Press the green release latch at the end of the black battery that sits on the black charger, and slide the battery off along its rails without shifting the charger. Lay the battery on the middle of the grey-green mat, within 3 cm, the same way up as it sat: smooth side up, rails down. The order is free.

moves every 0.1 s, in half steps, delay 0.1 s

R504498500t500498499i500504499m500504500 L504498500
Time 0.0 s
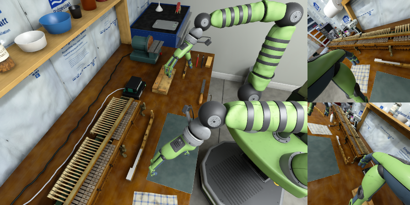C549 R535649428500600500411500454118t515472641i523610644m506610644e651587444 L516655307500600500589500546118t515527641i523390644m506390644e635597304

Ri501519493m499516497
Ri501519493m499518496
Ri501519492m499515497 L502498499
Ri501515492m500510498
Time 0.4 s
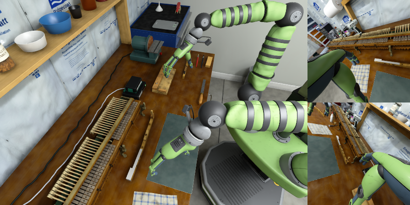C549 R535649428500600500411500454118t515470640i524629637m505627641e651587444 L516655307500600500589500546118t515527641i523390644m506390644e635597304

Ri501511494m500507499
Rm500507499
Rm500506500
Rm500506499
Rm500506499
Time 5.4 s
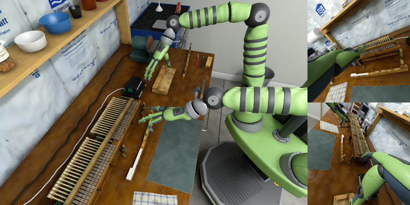C549 R508658439501600500430501428118t515470640i525642630m505648637e618588448 L514661348479598504598520506009t581390588i527338612m506393644e639594312

R428526532501474502500 L497518612500534516500
R427526530501474502500 L496518610501534518500
R427524530500476500500 L494520611503534517500
R426524528500476500500 L492524611501534518500
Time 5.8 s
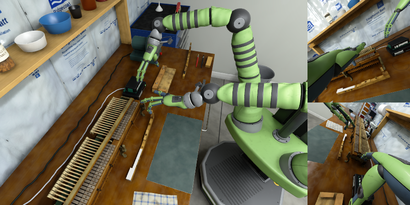C549 R494663445500600500444500417118t515470640i525642630m505648637e599593446 L512664369470595509594531484007t583387583i527338612m506393644e637596318

R426524528500474500500 L489526610501534518500
R425524529501474502500 L484530606501534518500
R426524531501474502500 L481536603502534515500
R434522526501478502500 L472544596500534516500
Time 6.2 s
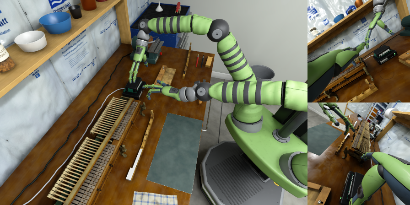C549 R479668451500600500458500409118t515470640i525642630m505648637e579604446 L509670390463591516584540465007t583387583i527338612m506393644e632600325

R448520523500482500500 L463552588501534518500
R467510514500488500500 L453560575502530515500
L445568566502522512500
L445566552502512508500
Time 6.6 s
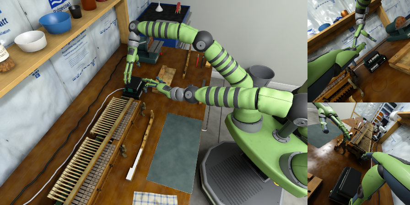C549 R470672455500600500468500405118t515470640i525642630m505648637e563619448 L501680407459588524571548448007t583387583i527338612m506393644e619611329

R503496498 L455554542
L470532524501502502500
L488514511
hold
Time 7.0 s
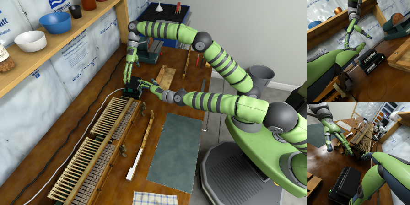C549 R469672455500600500468500405118t515470640i525642630m505648637e562620448 L493689415458587526568549446007t583387583i527338612m506393644e608625332

hold
L504498500
hold
R503506498 L492514507
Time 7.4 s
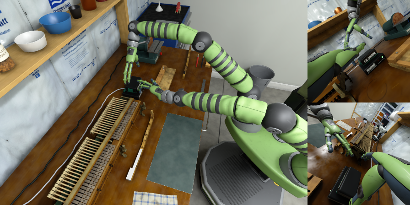C549 R469672455500600500468500405118t515470640i525642630m505648637e562620448 L493690415458587527568550446007t583387583i527338612m506393644e607626332

R503520498 L473540522
R503536498 L459560537
R502546499 L457558541501500502500
R503552498 L463544532
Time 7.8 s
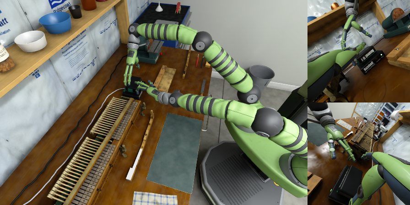C549 R469678455500600500468500405118t515470640i525642630m505648637e563620448 L486699420458587526568549446007t583387583i527338612m506393644e601639335

R504554500 L475530526
R504554500500498500500 L486526515499500498500
R503554501 L497526506496500493500
R503550498 L503530498491500489500
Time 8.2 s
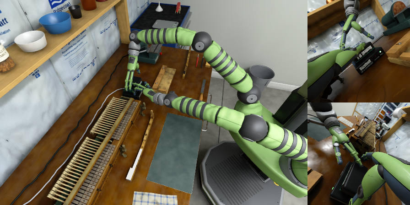C549 R470687454500600500469500405118t515470640i525642630m505648637e562620449 L482703424458587526568549446007t583387583i527338612m506391643e597649337

R503540498 L509536495489500485500m500504501
R502526499 L510540494489500485500m500509503
R500512500 Lm500513504
Li499500501m499512504
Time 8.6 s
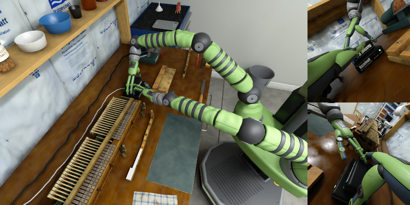C549 R470694454500600500469500405118t515470640i525642630m505648637e561622449 L482704423461589525570546445011t583387583i528338611m507384641e596653337

Li498503504m499513504
L509536500i499502504m499513505
hold
hold
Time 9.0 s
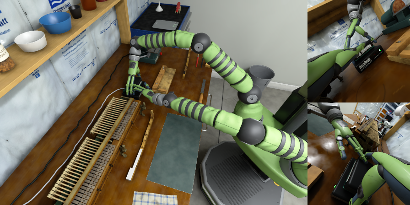C549 R470695454500600500469500405118t515470640i525642630m505648637e561622450 L482705423460588525569547445012t583387583i527337612m506383641e595653336

Li500501501
R500496500 Li501497495
Li501495493
Li501496493
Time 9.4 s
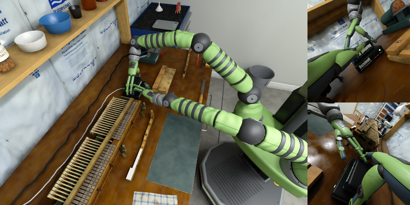C549 R469694454500600500469500405118t515470640i525642630m505648637e561623450 L482705423460588526569547445014t583387583i528334608m506381641e595653336

Li500502502
Li499504505
Li499504505
L511534499i500502503
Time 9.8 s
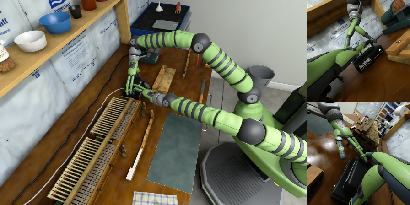C549 R469694454500600500469500405118t515470640i525642630m505648637e561623450 L482705423460588526569547445013t583387583i527336610m506381641e595653336

R499498498 L514540497486498483500
L516544496484498479500i500501502
R497498499 L516546496i500503503
Li500505506
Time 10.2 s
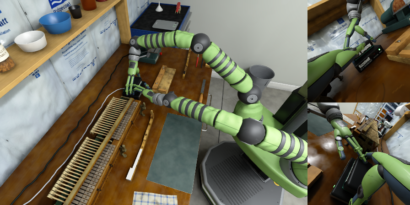C549 R469694454500600500469500405118t515470640i525642630m505648637e560623450 L483705423462589524570545444015t583387583i527336610m506378640e595653336

Li500507508
Li499509510
Li499511512
Rt501507503i499491505m500489505 Li499512513
Rt501505500i499482510m501481509 Li500513514
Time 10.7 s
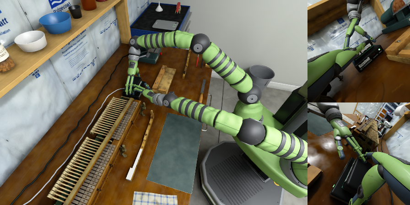C549 R469694455500600500469500405118t515470640i525642630m505648637e560623450 L483705423461589525570546445015t583387583i527336611m506378641e595653336

Rt501505500i501481509m501480508
Rt501510502i500502499m502480507 Li500511511
Rt504532509i500496501m502479505 Li500509509
R503500501t504536510i499481507m504479504 Li501507507
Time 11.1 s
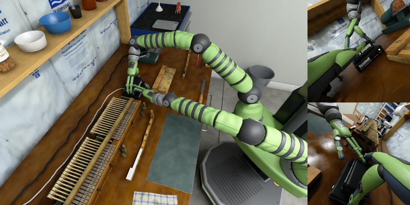C549 R469694454500600500469500405118t516475640i525630637m506627646e560623449 L483705423461589525569546445014t583387583i527337611m506379641e595653336

Rt503530508i499476509m506479504 Li501508508
Rt501524505i499477509m507479504 Li500509509
R503502498m507478504 Li500510510
Ri498481507m507478503 Li500511511
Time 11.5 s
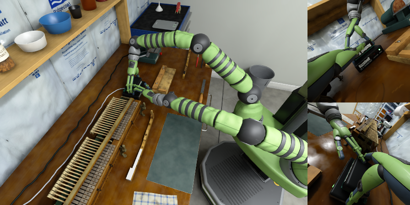C549 R468694454500600499469499405118t518488646i526627638m510622648e560623450 L483705423461589525570546445014t583387583i527337611m506379641e595653336

Rt499519504m506478503 Li499512512
R505502501 Li499511512
Li499510511
Li499509510
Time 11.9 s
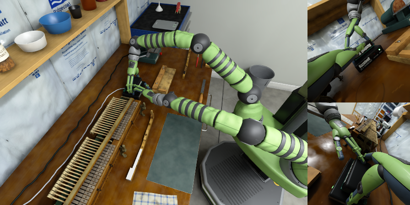C549 R468694454500600498468498405118t518488646i526625639m511620648e560623450 L483705423461589525570546445014t583387583i527337611m506379641e595653336

Rt497504501i497481506m495488496 Li499511511
Rt498519503i497472507m495482496 L507542501487498485500i499512512
R505500501t499536504i497464507m496478497 L502542503i500513513
R503496505503498501500t501544504i499464507m499478500 L504542502
R503490505501498502500t501540503i499464507m500477500
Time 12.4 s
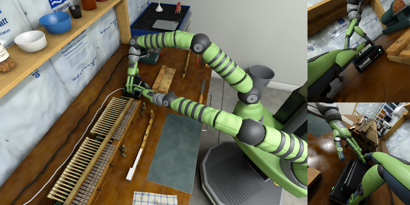C549 R469694453500600499469499405117t515488646i523621639m507618644e560623450 L482705423461588526569547445012t583387583i527338613m506382641e595654336

R502484503498498501500 Li499509510
R502480503497498502500m501476500 Li498508509
R504478502 Li498507508
Li497506506
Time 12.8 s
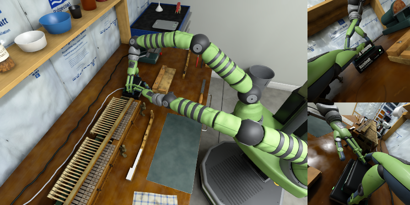C549 R468694454501600498469498405115t515490646i522621639m506618644e560624450 L481705424460588526569548445012t583387583i528338613m507382642e595655336

Ri500463507m500477500 L512542498i497503503
Li498500499
Li498500499
hold
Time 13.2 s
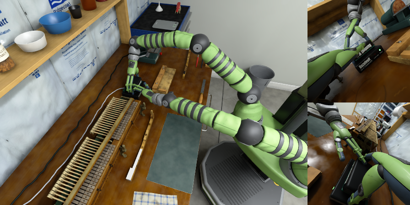C549 R469694454501600498468498405115t515490646i522621639m506618644e560624450 L482705424461588526569547445013t583387583i527337611m507381641e595655337

R504476500496498505500 L511540496486498483500i499502502
R504472500 Li500503504
Li501504505
R503472498496496505500 Li501505506
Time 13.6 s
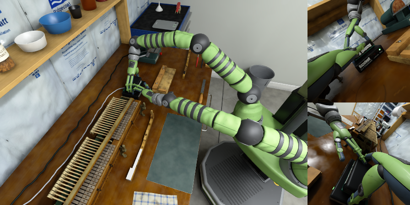C549 R469694454501600497468498405115t515490646i522621640m506618645e560623450 L482705424461588526569547444014t583387583i526337611m507380641e595655336

Li502506507
Li502506508
Li501507508
Li501508509
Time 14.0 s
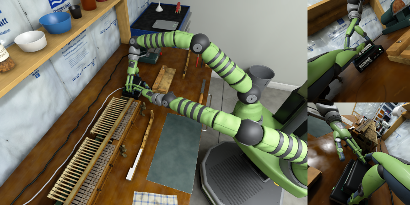C549 R469694454501600498468498405115t515490646i522621640m506618645e560623450 L482705424461588526569547444014t583387583i528337612m508380641e595655336

R505470497 Li501505505
R505466497494496506500 Li500504503
Li500501501
Li499504503
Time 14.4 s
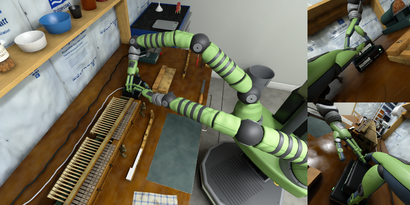C549 R469694454501600498468498405115t515489646i521621640m505618645e561623450 L481705424461588526569547444014t583387583i528337611m508380641e595655336

Li499505505
Li498506507
Li498507508
Li499507509
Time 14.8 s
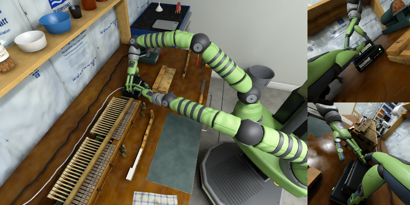C549 R469694454501600498467499405115t515489646i521621640m505617645e561623450 L482705424461588526569547444014t583387583i527337611m508380641e595655336

R503466498491496505500 Li499508509
R503464498490496506500 Li500508509
Li500509510
Li500510511
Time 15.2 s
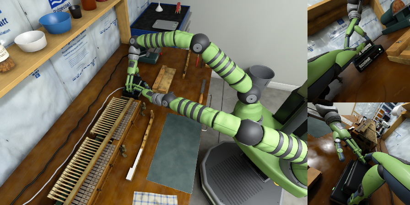C549 R469693455502600497467498406115t515489646i521620640m505617645e561623450 L482705424461588526569547444014t583387583i527337611m508380641e595655336

R504464495 Li500510510
Li501507507
Li501505505
L511542496i501507507
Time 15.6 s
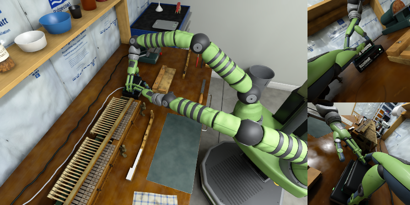C549 R469693454501600498467498406115t515489646i521620640m505617645e561623450 L481705424461588526569547444014t583387583i528337611m508380641e595655336

R503462498 Li500508508
R503460498 Li500509509
R504458495490496506500 Li499509510
R504460495 Li499510511
hold
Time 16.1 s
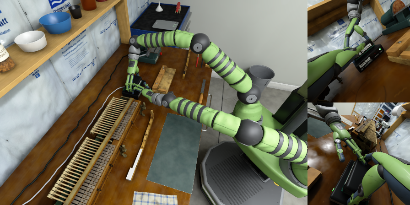C549 R469693455502600498467498406115t515489646i521620640m505617645e561623450 L481705424461588527568547444014t583387583i527337611m508380641e595655336

Li499511512
hold
Li499512512
R504458495488494507500
R504456495 Li499511511m498517504
Li499512511m498515504
R504458495488496507500 L512542493i499512512m498514505
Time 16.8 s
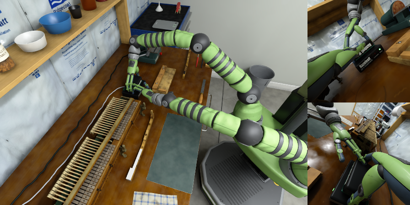C549 R469693455501600497468498405115t515489646i521619641m505617645e561623450 L481705424461588527568548444014t583387583i527337611m508380641e595655336

Li499513513m499514505
Li500512512m499514505
Li500511512
Li499511512
R504458495 Li498510511
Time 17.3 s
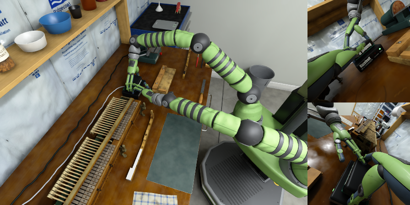C549 R469692455501600498467498406115t515488646i521619641m505617645e561623450 L481705424461588527568548444014t583387583i528336611m509378642e595654336

R504454495485496506500 Li497512513
Li496514514
Li496513513m498515504
R504440495 Li497513513
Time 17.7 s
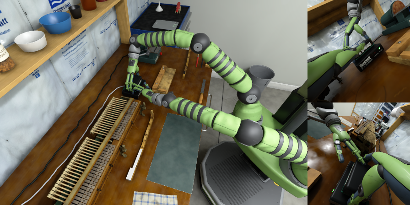C549 R469692455501600496467497406115t514488646i521619641m505617645e561623450 L481705424461588527568548444015t583387583i527336610m509378642e595655336

Lm498514505
Li498514515m499512504
Li501514515m499513504
L510538494i501514515m499513504
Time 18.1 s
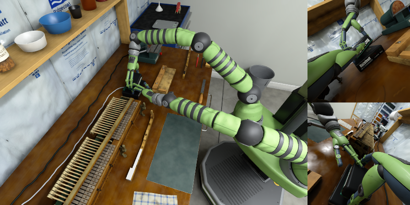C549 R469686454500600494468494405112t514486646i523613643m507614644e562622451 L482705424461588527568547444016t583387583i527334607m509379643e595655336

R502492499 L511528496489496488500i501514515e499522514
R504502500491500505500 L511520496492496493500i501514515e502506508
R506504499489502504500 L511518491492496493500i501514515m499512504e501502506
R507498496487502505500 L513516486i500514514m499512504
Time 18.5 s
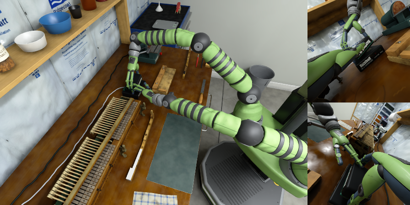C549 R469688454499600492469492405112t514486646i524613643m507614644e562623451 L482705424459587527568549445014t583387583i528337611m509379644e595654336

R508496493487500505500i498470503 L512518481i498513513m499511504
R507494492489500504500 L511520480i496512512m499512504
R505492493 L511520480i494511512
R505492493 Li493511511m499513504
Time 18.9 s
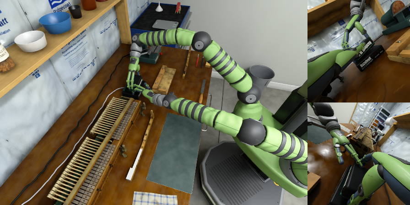C549 R470689453497599486469485406112t514486646i524613643m508614644e563622453 L482705423460588526568548445013t583387583i528338613m509379646e595652335

L507520484i493511510m499513504
R504490500 Li493508508
Li494507507m499512504
Li496506506
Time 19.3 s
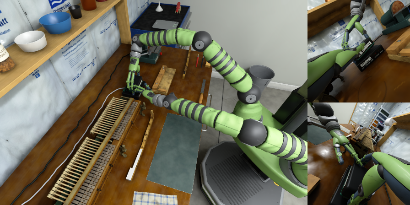C549 R470689452497599485468485406112t514486646i524613643m507614644e563621453 L482704421460588526568548444013t583387583i525339613m510379647e595651334

L507522492i499506505
L506520494495496491500i501505504m499513504
R504492502495500503500 L504512500497496495500i503504504
R505496504490500506500 L504504507500496500500i503504505m498513505
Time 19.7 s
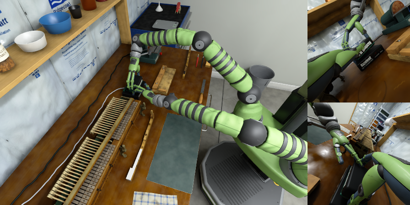C549 R470689452497599485468485406112t514486646i524613643m507614644e563621453 L482704421459588526568548444014t583387583i526338612m511378648e595651333

R505498504488500507500 L508494509501496502500i503504505m498512504
R504500502488500507500 L517488506501498502500i502504505m499510503
R504500500490500506500t504541504i497470503m498482501 L535488494i500501502m500509502
R505500501490500503500 L549490477i498498498m500508502
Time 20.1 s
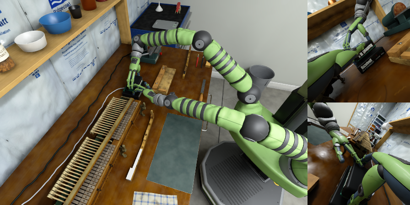C549 R470689452493597478469477408112t514486646i524613643m507614644e564622455 L483703423457586528567551446007t583387583i529342617m509387651e597647337

R505498501490500503500 L555490464i498496495m499507502
R502498496 L556482457498494497500m499507502
R502498492 L559468455498486492500m500507502
R500496484 L564444450499480489500
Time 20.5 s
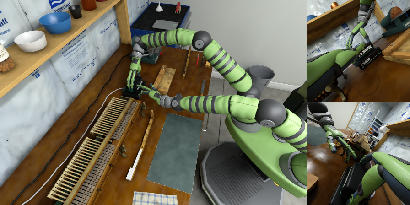C549 R470690452492596473470472409113t515486646i522613643m506613644e564623457 L493700416457587526570550448004t583387583i527338612m508397654e611627344

R496494477t501541504i499470503 L568428445499474487500m500502501
R492504466 L569416444499472487500
R489514456 L567410448498472485500
R487510450 L559412439498472485500
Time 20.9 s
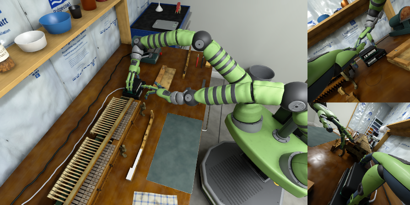C549 R469691447492596474470472409113t515486645i523613643m506613644e564622456 L504688406460590520580545459003t582387583i527338612m508399655e623614345

R486510448 L548418427498472485500
R486508448 L539432411498472485500
R489508453497500502500 L529442401498472485500
R511508455t501542504m500483501 L523454390499472487500
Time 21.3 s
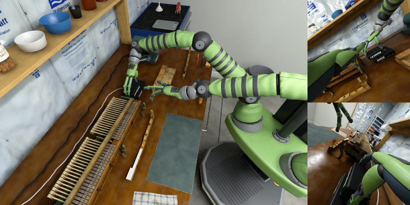C549 R466691438492597476470474408113t514485645i523613643m506613644e563621451 L513672390467593513591535477003t583387583i527338612m508399655e637599337

R540508457 L518460386499472487500
R578508460 L514466384499472487500
R606508467 L511468383498472485500
R624508475t508541504m500481501 L509472382500472484500
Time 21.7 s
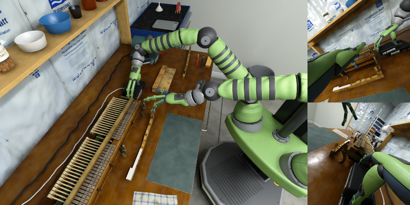C549 R476691431491597476470474408112t508486645i523613643m507614643e572611450 L516666368474596507596527494003t582387583i527338612m508399655e642594327

R630506477 L508474380499472487500
R629500475 L508476380499472487500
R626496470 L508476380499472487500
R622494467 L505476380499472487500
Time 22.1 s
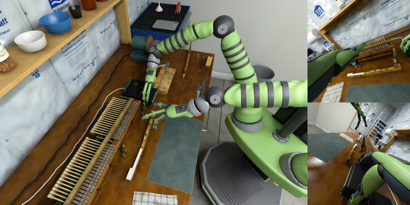C549 R499692426490596474470472409112t514487646i523614643m507614643e589599451 L518662346482598503598518511003t583387583i527338612m508399655e644592319

R620494464 L505480380499472487500
R609496449 L505480380499472487500
R597496428 L505478380499472487500
R575498406 L506480377501472486500
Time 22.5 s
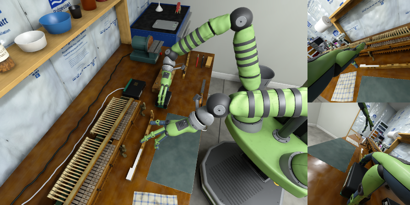C549 R517692419490596474469472409112t515487646i523614643m507614643e602593449 L518659326489599501596510527003t582387583i527338612m508399655e643592314

R556498392 L505480380501472486500
R538500384 L504482394500476488500
R528500380 L505486419500482491500
R521502380 L505490449499488494500
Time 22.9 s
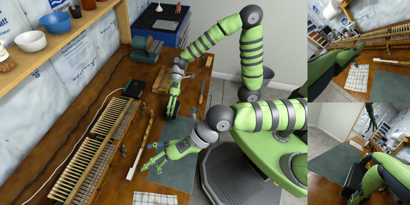C549 R527693399491596474470473409112t515487646i523614643m507614643e611589447 L519656305498600501590502543003t582387583i527338612m508399655e641593308

R516500378
R513502377 L503498494
R513504377
R513508377
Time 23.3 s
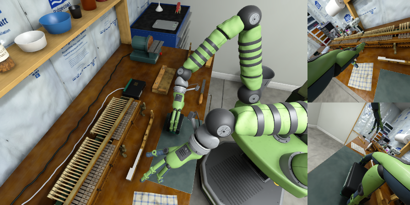C549 R530695377491596474470473409112t515487646i523614643m507614643e608589445 L520655300500600500589500546003t582387583i527338612m508399655e639594307

R514512379
R512518396
R508522422
R506516455
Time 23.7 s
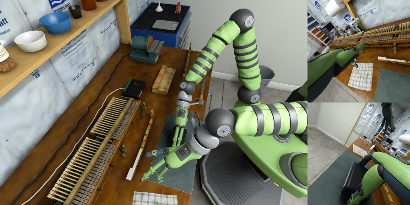C549 R531698356491596474470473409112t515487646i523614643m507614643e600591441 L520655300500600500589500546003t582387583i527338612m508399655e639594307

R502506480
Rt501540504m499481501
hold
R503496501
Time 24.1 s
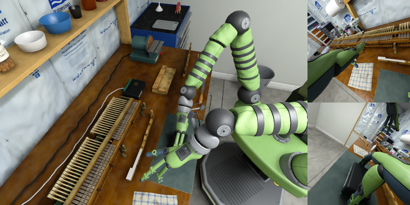C549 R532700352491596474470472409113t514486646i523614643m507614643e595592439 L520655300500600500589500546003t582387583i527338612m508399655e639594307

hold
R503498501
R502500499
R502502499
R502504499
R502496499
